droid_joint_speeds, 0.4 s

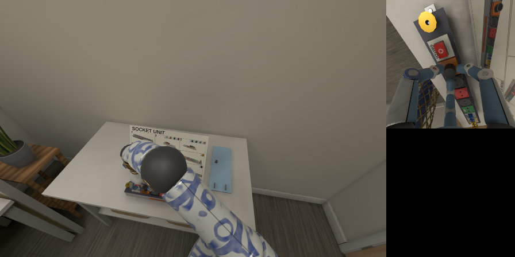R joints -64 51 -9 83 10 49 102, 338 457 80, -3 -2 -100, 63 -77 0, 29, tips 0 -23 146, 19 11 146, -20 11 146. Torso joints 582. Base. Camera 22 165 812, 72 12 -69, 16 -99 0

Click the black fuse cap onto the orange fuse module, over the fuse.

[-0.01, -0.06, -0.01, 0.01, -0.01, 0.05, 0.01, 0.77, 0.000, -0.003, 0.002, 0.005, 0.003, 0.003, -0.006, 0.003, 0.002, -0.001, 0.000, 0.000, 0.000]
